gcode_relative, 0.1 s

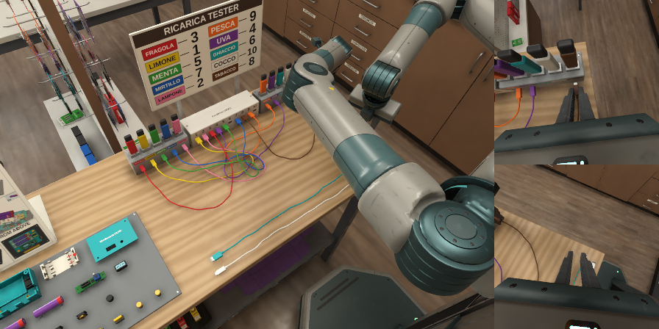R 452 -136 140, 11 -37 -92, -96 -29 -1, 19. L 756 -145 51, 40 1 -92, 2 -100 -1, 11. Base. Camera 83 579 876, 49 -34 -80, -56 -83 1

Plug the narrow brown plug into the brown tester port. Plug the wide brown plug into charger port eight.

T2 G91 G1 X3.1 Y0.1 Z-0.9 A0.0 B0.0 C0.0 S0.2
